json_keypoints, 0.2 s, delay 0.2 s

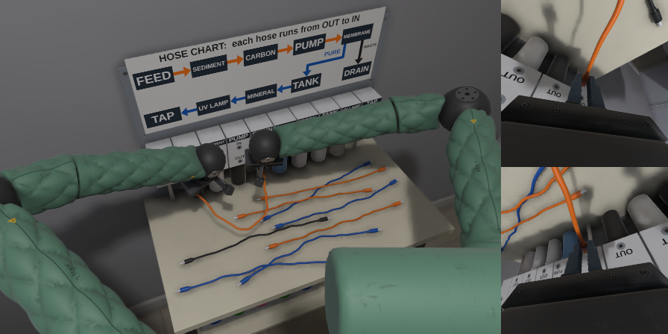R 800 -49 938, 48 -12 -87, 24 97 -1, 12. L 757 182 941, 36 23 -90, -54 84 -1, 12. Camera -41 217 1827, 68 -18 -71, -28 -96 -3
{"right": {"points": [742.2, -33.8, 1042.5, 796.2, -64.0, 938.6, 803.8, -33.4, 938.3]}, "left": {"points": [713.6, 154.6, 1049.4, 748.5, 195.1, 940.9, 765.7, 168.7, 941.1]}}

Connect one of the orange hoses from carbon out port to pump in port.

{"right": {"points": [745.9, -11.0, 1071.7, 805.1, -24.5, 967.7, 806.3, -4.2, 967.7]}, "left": {"points": [735.0, 161.9, 1042.7, 781.2, 185.3, 933.9, 786.9, 165.8, 934.1]}}
